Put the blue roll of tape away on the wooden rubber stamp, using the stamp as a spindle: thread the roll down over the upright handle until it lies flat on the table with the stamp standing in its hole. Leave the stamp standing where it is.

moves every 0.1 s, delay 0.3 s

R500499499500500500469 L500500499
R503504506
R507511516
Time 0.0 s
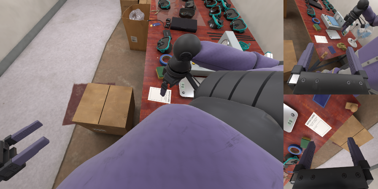C561 R528591309500600500423500436068e580549290 L443564265565514575573460444068e443578188

R510516528
R513520538 L501499499
R515521542
R515519541
R513514536501496498500
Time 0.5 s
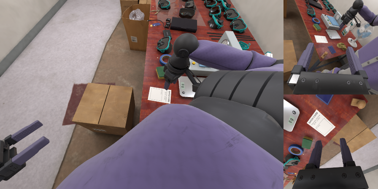C561 R531596319500600499423499436037e579549291 L443564266565515575573460444068e443578188

R511510529502491495500
R510506524503487492500
R510504521503485491500
R509503518503484490500
R508503517503484490500
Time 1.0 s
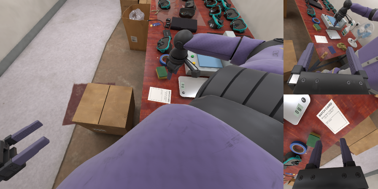C561 R538606338505600500430504429037e575543300 L443564265565515575573460445068e443578188

R507502516502484491500
R507502515502484491500
R506502515502484490500
R506501515502485490500
R506500514502485490500
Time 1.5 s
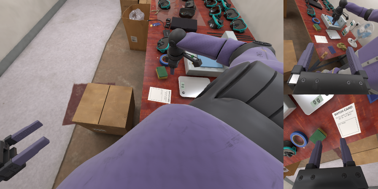C561 R543608349521597507455516412037e569548304 L443564265565515575573460444068e443578188

R506500514502484490500
R506500514502484491500
R505500514502484491500
R505499514502484490500
R505499514503484490500
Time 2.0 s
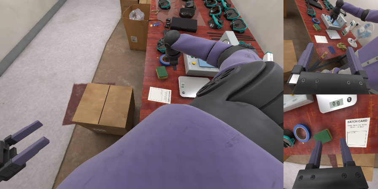C561 R546609358535592518486524404037e564552306 L443564265565515575573460444068e443578187

R505499514503484491500
R505498514502484491500
R505498514502484490500
R505498514502484491500
R505498514502485491500
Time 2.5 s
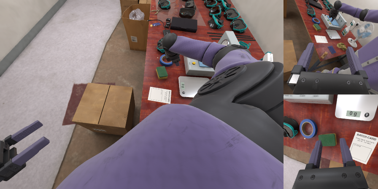C561 R549609366543584533520527406037e561553307 L443564265565515575573460444068e443578187

R505498515502485491500
R504497515502484491500
R504497515502484490500
R505496515502484490500
R505496515502485491500
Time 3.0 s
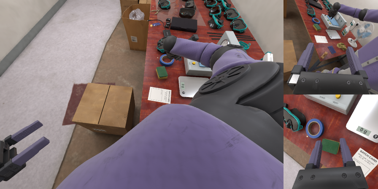C561 R552609375545575548551523417037e560553308 L443564265565515575573460444068e443578187

R505496516502485491500
R505495517502484491500
R505495518502484491500
R505494519502484491500
R505494518502486491500
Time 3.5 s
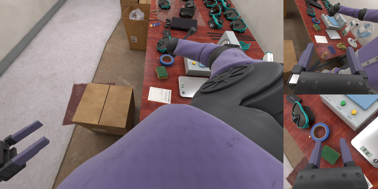C561 R555608385542566563576513437037e559553309 L443564265565515575573460444068e443578187

R504494517502488493500
R503495511501491495500
R501497503
R500498499
hold
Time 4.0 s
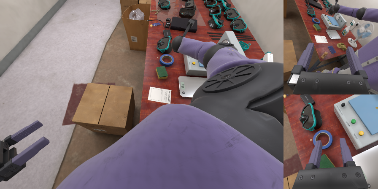C561 R558605395533558575591501459037e555554310 L443564265565515575573460444068e443578187

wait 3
R500498497
R500498496
R500498497
hold
hold
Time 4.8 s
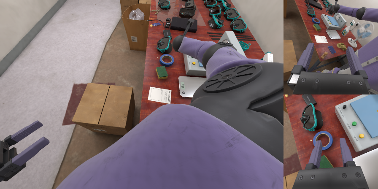C561 R558605396532557575592500461037e555553311 L443564265565515575573460444068e443578187

L500500498
R500502498e499504501 L500503498e496500497
R500509498e499511501 L500510498e492503493
R500516498e499518500 L500517498e490508492
R500521498e498523500 L499522498e492512493
R500526498e495526501 L499526498e494514494
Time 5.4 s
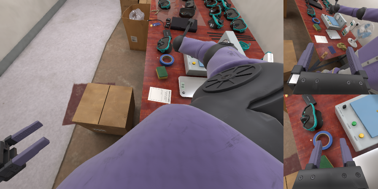C561 R558605396532557575592500461037e555553311 L443564265565515575573460444068e443577186

R499525498e495525501 L500526498e495515495
R500521498e498522501 L500522498e495515497
R500518498e500520501 L500519498e495515498
R500518498e500520501 L500519499e495515498
R500518498e500520501 L500519499e495515498
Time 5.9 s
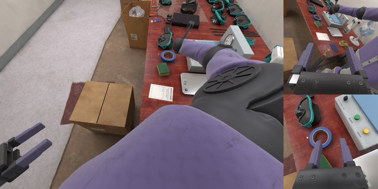C561 R559607395532557575592500461037e555555310 L444566264565514575573460444068e440573181

R500518498e500521501 L500519498e495515498
R500518498e500521501 L500519498e495515498
R500518498e500520501 L500519498e495515498
R500517499e500519501 L501518498e494514498
R500512499e503517501 L500513498e492513498
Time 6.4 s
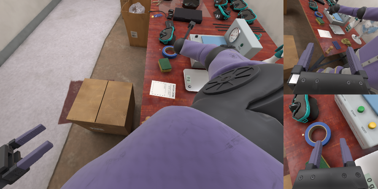C561 R560607394532557575592500461037e557554309 L445566263565515575573460444068e439570178

R500505498e503510500 L500507498e493506498
Le496500499
L500500498
hold
hold
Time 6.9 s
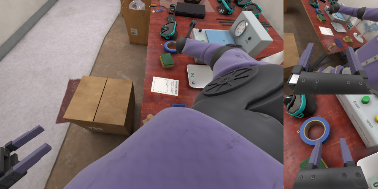C561 R560604393532557575592500460037e560553308 L446563262565515575573460444068e437566175

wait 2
L500502498
Re501502501 L500504498e497502500
R500498498e503503501 L500506499e496504500
Re504504501 L500508499e497507501
R500498499e504504501 L500510498e498508500
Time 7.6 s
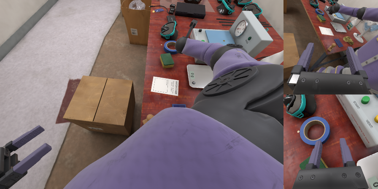C561 R560604393532557575592500461037e560553308 L446564262565515575573460444068e437566175

Re504505501 L500511498e497510500
Re505505501 L500513498e497512501
Re506506501 L500515498e498514501
Re506506501 L500516498e498515501
R500498499e506507501 L500517499e497516501
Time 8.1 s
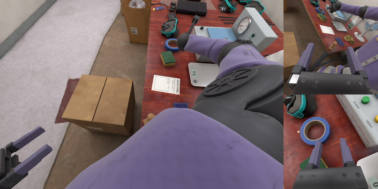C561 R561599392532557575592500460037e563549308 L446564261565515575573460444068e436564174

Re506507501 L500519499e497517501
Re505508500 L500520498e498519501
Re505508500 L500520498e498519501
Re504508500 L500521498e498519501
Re504508500 L500522498e498519501
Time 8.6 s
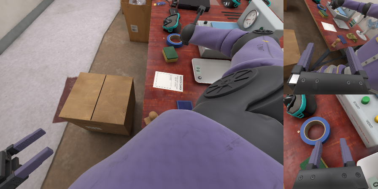C561 R562589391532558575592500461037e568542307 L447564260565515575573460444068e437563172

Re503508500 L500522499e498520501
Re503509500 L500522499e498520501
Re502509500 L500521498e499520501
Re502509500 L500521498e499519501
Re501509500 L500521498e499518501
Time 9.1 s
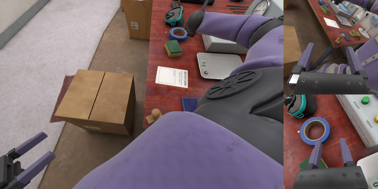C561 R564577389532558575592500461037e572534305 L449564258565514575573460444068e438562170

Re501509500 L500520498e498518501
Re500509500 L500519499e498519501
Re500510499 L500518499e498518501
Re500510499 L500517498e498517501
R501500498e500511499 L500515498e497517501
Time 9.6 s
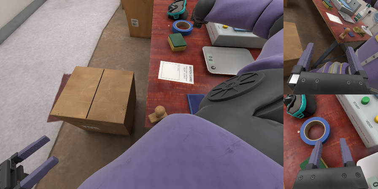C561 R565566387532558575592500461037e575526302 L451565256565515575573460444068e440561168

Re500511499 L500513499e497516501
Re499510500 L500512499e498514501
Re499508500 L500511498e499511501
Re499507501 L500508498e499508501
Re499506501 L500506498e498506501
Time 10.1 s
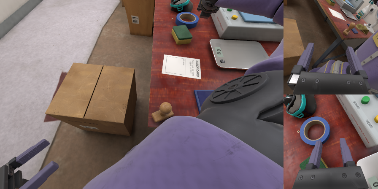C561 R567556384532558575592500461037e577520299 L452563254565515575573460444068e441560166

R500500498 L500505499
L500503499
hold
hold
hold
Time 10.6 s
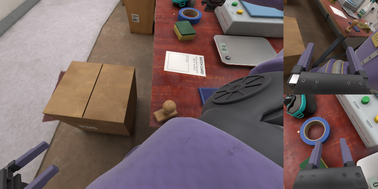C561 R568551383532557575592500461037e578517298 L453563253565515575573460444068e442559165

R501499509
R503498521501500500500
R508500529501501500500
R510504531500502500500
R506515528500502500500
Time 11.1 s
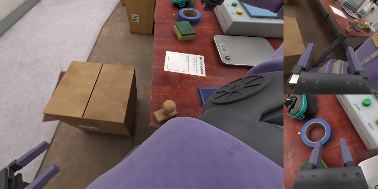C561 R568551387532557575592500461037e577519299 L453563253565515575573460444068e442559165

R502521524501502500500
R501527514
R500530505
R500525500
R500519498500500499500
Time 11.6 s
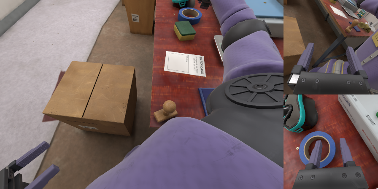C561 R572558402534558574591501458037e561539311 L453563253565515575573460445068e442559164

R500513497
R500507498
R500503498
hold
hold
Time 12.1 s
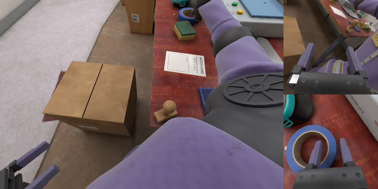C561 R572570403535557574591500458037e558543311 L453563253565515575573460444068e442559164

R500498498500500500463
hold
hold
hold
hold
hold
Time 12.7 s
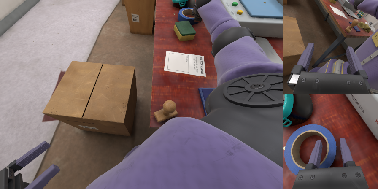C561 R572570403535557574591500458035e557544312 L453563253565515575573460444068e442559164

hold
hold
R500488497
R499476497
R498464494501499500500
R497458490501497501500
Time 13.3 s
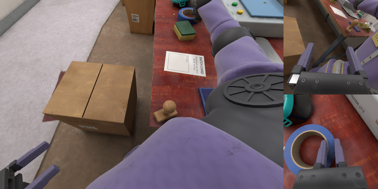C561 R572570403535558574591500458015e557544312 L453563253565515575573460444068e442559164

R493459481500492501500
R488465472501488500500
R484475469501486499500e541453472
R480486468500485500500e529434470
R478494463499485501500
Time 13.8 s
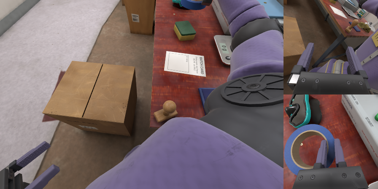C561 R569550398528557577594500465015e565538309 L453563253565515575573460444068e442559164

R481498458498485501500
R483500461498487501500
R486501468499491501500
R490501479499494501500
R495500490
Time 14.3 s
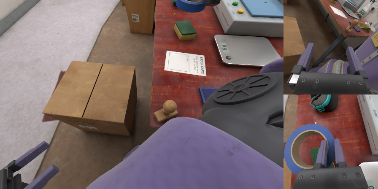C561 R559544379507556582600499492015e580509292 L453563253565514575573460444068e442559165

hold
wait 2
R500499499 L500499498
L500497498
Re501501503 L500495498e499496501
Re502499504 L500493499e499493501
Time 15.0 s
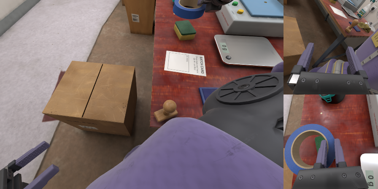C561 R555545372500558582600500499015e582504285 L453563253565515575573460444068e442559165

Re502498504 L501491499e499491501
R500501498e502498505 L500490498e498489501
Re502497505 L500488498e498487500
Re501496505 L500486498e498486501
Re501495505 L500484499e498485501
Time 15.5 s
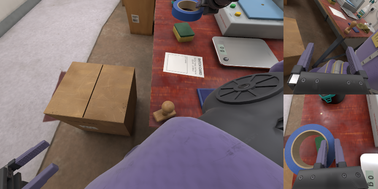C561 R555548373500557582600500499015e582506287 L453563254565514575573460444068e441559165

Re501494506 L500482499e498483501
Re501494506 L500481498e498481501
Re501494506 L500480498e498480500
Re500493506 L500479499e498480501
Re500492506 L500478499e498479501
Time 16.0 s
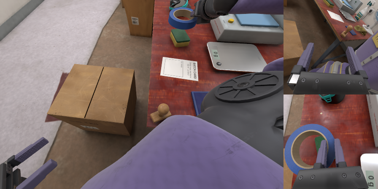C561 R553557374500557582600500499015e582511290 L451563255565515575573460444068e439559167

Re499492506 L500478498e498479501
Re499493506 L500478498e498479500
Re498493505 L500478499e498479501
Re498492506 L500478499e498479501
Re497492506 L500478498e498479501
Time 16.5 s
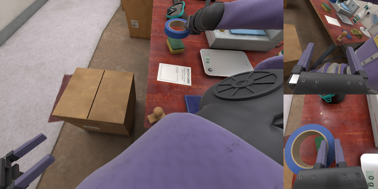C561 R551568377500557582600500499015e580518295 L450563257565515575573460444068e437559169

Re497492505 L500478498e498479501
Re497492505 L500479498e499480501
R500498498e496492505 L500480498e499480501
R500498498e496492505 L500481499e499480501
Re495493505 L500483499e499481502
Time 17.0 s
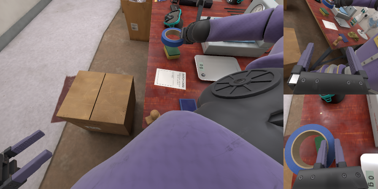C561 R550580379500557582600500499015e578525299 L448562259565515575573460444068e435559170

Re495494504 L500485498e500483501
Re496495503 L500486498e499486501
R500498498e497496502 L500487498e499488501
Re497497502 L500489498e498490501
Re497498502 L500491498e498492501
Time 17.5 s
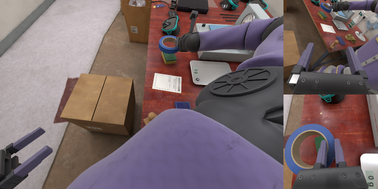C561 R548591380500557582600500499015e574531303 L447564261565515575573460444068e434559172

Re498498501 L500493499e499494501
R500497498 L500495499e499496502
Le499498501
R500498499
hold
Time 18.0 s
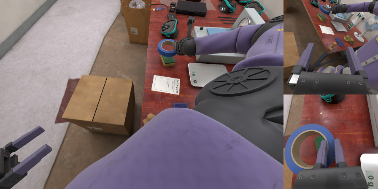C561 R548596381500557582600500499015e572534305 L446564262565515575573460444068e433559173

hold
hold
R494498487501495500500
R487497474501490500500
R483497467500486500500
R481498465500483500500
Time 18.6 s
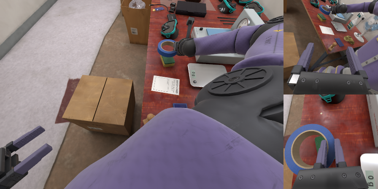C561 R548596381500558582600500499015e572534305 L446564262565515575573460444068e433559173

R481499466500481501500
R482499468500481501500
R483499469499481500500
R483499470500481500500
R484499471500481500500
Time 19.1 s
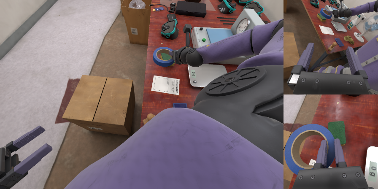C561 R539595365479557580597500526015e577527301 L446564262565514575573460444068e433559173

R485499471500481500500
R485499471500481500500
R485499471500481500500
R485500471500480500500
R485500471500481501500
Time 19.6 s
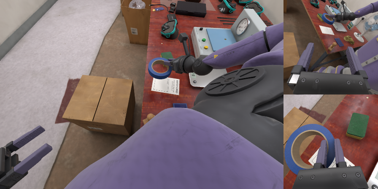C561 R530595349453557567582500558015e579523298 L446564262565515575573460444068e433559173

R485500471499481501500
R485500470500481500500
R486500469500481500500
R485500467500481500500
R484501466500481500500
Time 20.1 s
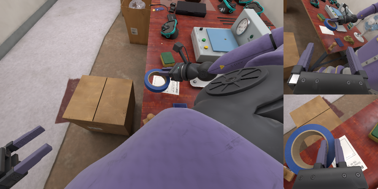C561 R522596334432557546556500583015e580521296 L446564262565515575573460444068e433559173

R483501465500481500500
R483501462500481500500
R484501462499482500500
R486501468499486500500
R489501476500490501500
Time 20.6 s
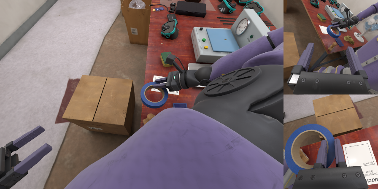C561 R514596317421557520524499597015e579522297 L446564262565515575573460444068e433559173

R494500487
hold
R500499498
hold
hold
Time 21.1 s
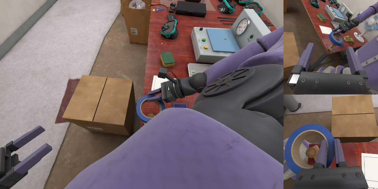C561 R507597304418557502502499600015e578524299 L446564262565515575573460444068e433559173

hold
hold
R501500499
hold
R500500499
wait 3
R502506492499500499500
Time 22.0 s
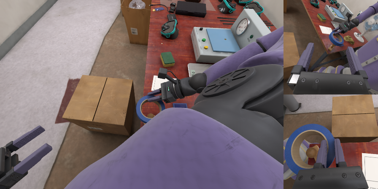C561 R507597303418557502502499600015e578524299 L446564262565515575573460444068e433559173

R503514486
R502521487499500499500
R501526492499500499500
R501526496499500499500
R501522498499500499500
R501518499
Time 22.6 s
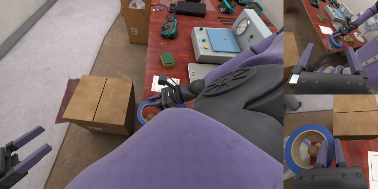C561 R508603300418558502503500600015e577529300 L446564262565515575573460444068e433559173

R501515499
R501513499
R500511499
R500509499
R501507499
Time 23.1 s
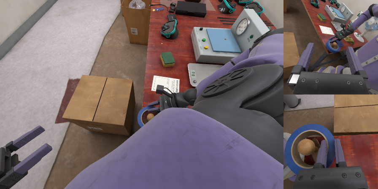C561 R508615299419559501502502600015e574539302 L446564262565515575573460444068e433559173

R501506499
R500505499
R500502499
hold
hold
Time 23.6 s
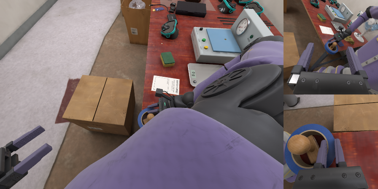C561 R508621299419559501502501600015e572543303 L446564262565515575573460444068e433559173

R500499499
hold
hold
hold
R501500499500500500512
hold
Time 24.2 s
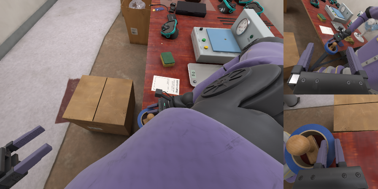C561 R508621299419559501502502600015e572544303 L446564262565514575573460444068e433559173

hold
hold
R503497499
R510490499
R518482499
R526472499
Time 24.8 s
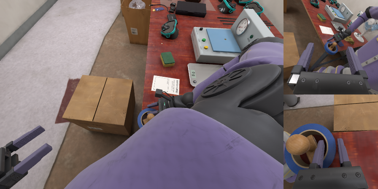C561 R508621299419559501502502600027e572544303 L446564262565514575573460444068e433559173

R530465499500500500540
R529461499500500500540
R525462499500499501538
R520469498
R513478498
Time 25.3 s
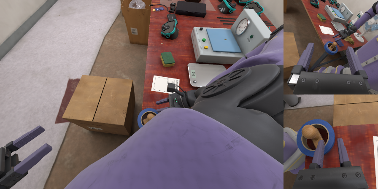C561 R519609299420559501503501600030e578529300 L446564262565514575573460444068e433559173

R505489499
hold
hold
R501499499
hold
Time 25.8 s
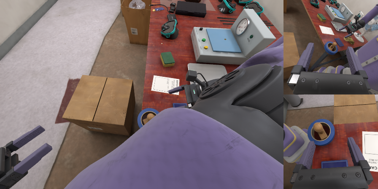C561 R528595299419559501502501600068e579513295 L446564262565514575573460444068e433559174

hold
hold
hold
hold
hold
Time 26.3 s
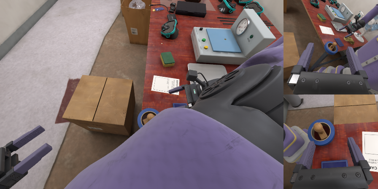C561 R528595299419559501502502600068e579513295 L446564262565515575573460444068e433559173

hold
hold
hold
hold
hold
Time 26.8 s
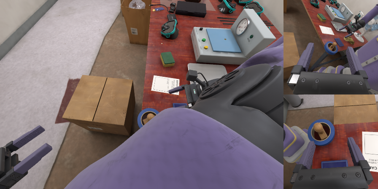C561 R528595299419559501502502600068e579513295 L446564262565515575573460444068e433559173

done
